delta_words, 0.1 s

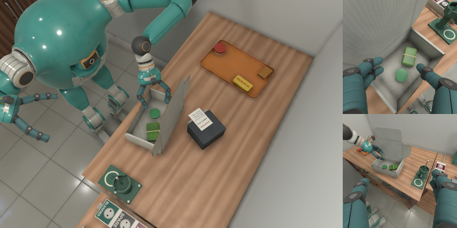R -404 779 367, 85 53 1, 1 1 -100, 126, tips 0 -75 146, 12 74 147, -12 74 147. L -73 959 512, 20 80 -57, -95 0 -32, 70, tips 0 44 145, 12 -43 147, -12 -43 147. Base. Camera 1904, -1 90 43, 100 1 0

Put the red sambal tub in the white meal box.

R right 0 L right 22 down 3 away 48 tipaway 5 ccw 9 tipleft 2 open 1t500500500i500500500m500500500 B500500500
